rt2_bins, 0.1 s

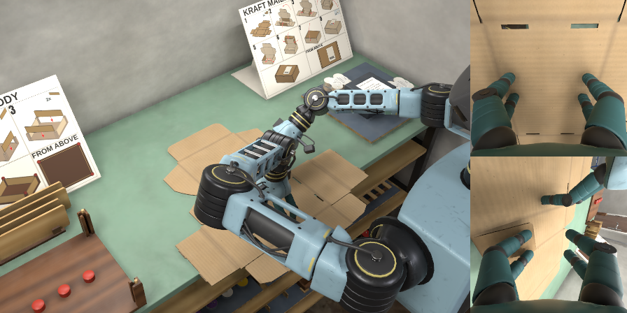R 583 -15 857, 8 78 -62, 0 62 78, 49, tips 19 -32 131, 19 33 131, -19 33 131, -19 -33 131. L 467 53 816, 0 0 -100, 100 -1 0, 100, tips 19 58 131, 19 -58 131, -19 -58 131, -19 58 131. Base. Camera -136 660 1808, 57 -46 -69, -63 -78 0

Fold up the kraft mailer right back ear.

0 128 128 128 128 128 128 141 128 128 128 128 128 128 128 128 128 128 128 128 128 128 128 128 128 128 28 128 128 128 128 128 128 128 128 128 128 128 128 128 128 128
